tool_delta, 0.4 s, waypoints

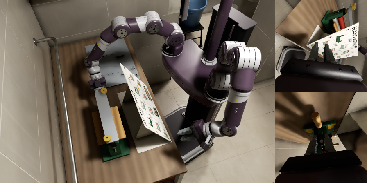R -238 1089 770, 23 70 -68, 96 -3 28, 25. L 176 971 476, -73 66 16, -49 -68 55, 22. Base. Camera 1170, -2 80 60, 100 3 0

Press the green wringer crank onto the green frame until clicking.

R492499509500500500489 L498501500500499500500 B500500500
